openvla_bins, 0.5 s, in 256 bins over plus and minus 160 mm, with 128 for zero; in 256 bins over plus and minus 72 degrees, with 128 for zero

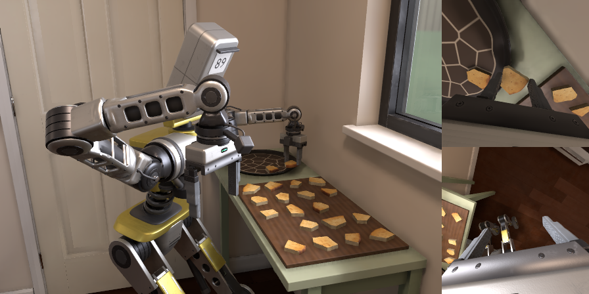R -11 102 769, 2 95 31, -61 25 -75, 110. L 312 60 1718, 2 97 26, 67 18 -72, 55. Base. Camera 650, -2 -95 -31

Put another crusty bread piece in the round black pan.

128 128 128 128 128 128 255 117 120 194 125 53 110 122 128 128 128
